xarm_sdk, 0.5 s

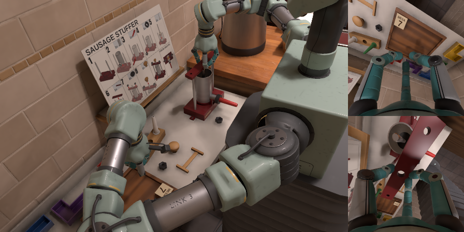R 447 -285 295, 9 -10 -99, -98 18 -10, 25, tips 0 -35 146, 10 10 142, -7 11 142. L 409 258 258, 13 -8 -99, -77 62 -15, 17, tips 0 17 146, 14 -9 146, -14 -8 146. Base. Camera 1 602 921, 43 -60 -68, -85 -51 -10
right.set_servo_cartesian([447.3, -285.1, 295.2, -174.2, -4.5, -100.6])
right.set_gripper_position(151)
right.move_thumb(0.0, -34.9, 146.3)
right.move_index(9.6, 10.5, 141.6)
right.move_middle(-6.9, 10.7, 141.8)
left.set_servo_cartesian([409.3, 257.5, 257.6, -171.6, 1.1, -128.6])
left.set_gripper_position(101)
left.move_thumb(0.0, 16.6, 146.5)
left.move_index(14.1, -8.5, 146.2)
left.move_middle(-14.0, -8.5, 146.4)
base.move(0.0, 0.0, 0.0)

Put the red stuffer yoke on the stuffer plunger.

right.set_servo_cartesian([477.8, -347.3, 313.8, -178.3, -1.0, -94.7])
right.set_gripper_position(61)
right.move_thumb(0.0, -1.0, 130.4)
right.move_index(14.5, -9.6, 137.5)
right.move_middle(-10.8, -12.4, 136.5)
left.set_servo_cartesian([409.1, 256.8, 256.8, -171.6, 1.0, -128.7])
left.set_gripper_position(100)
left.move_thumb(0.0, 15.8, 146.5)
left.move_index(13.8, -8.2, 146.5)
left.move_middle(-13.7, -8.1, 146.7)
